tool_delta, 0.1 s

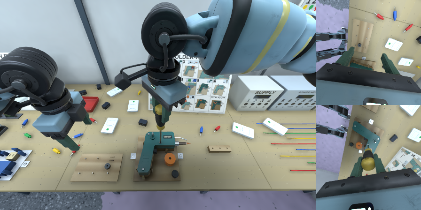R 9 260 223, -1 100 0, -58 -1 81, 31. L -235 319 196, 0 100 0, -1 0 100, 80. Base. Head 0 45. Camera 497, 0 71 71, 100 0 0

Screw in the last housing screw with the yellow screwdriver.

R499501502500499557469 L500500500 B500500500 E500499
